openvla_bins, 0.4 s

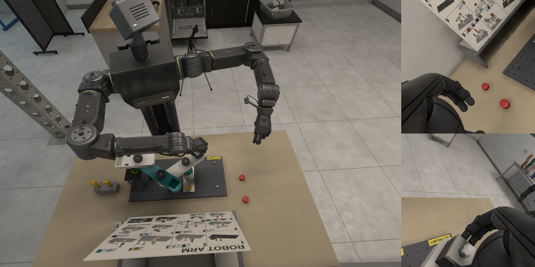R -12 79 819, 3 58 81, 79 -51 34, 34, tips 13 16 104, 20 63 105, 5 63 105, -8 36 47, -18 35 43. L 247 15 820, 3 58 82, 15 -81 57, 35, tips 13 -17 104, 20 -65 105, 6 -65 105, -8 -34 55, -18 -33 49. Base. Camera 899, -3 -58 -81

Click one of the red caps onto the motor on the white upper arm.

85 121 97 129 147 155 161 128 121 128 128 134 128 128 134 128 128 127 132 128 127 131 117 191 158 130 152 162 137 128 132 128 128 126 128 128 126 128 128 128 128 128 128 129 128 128 128
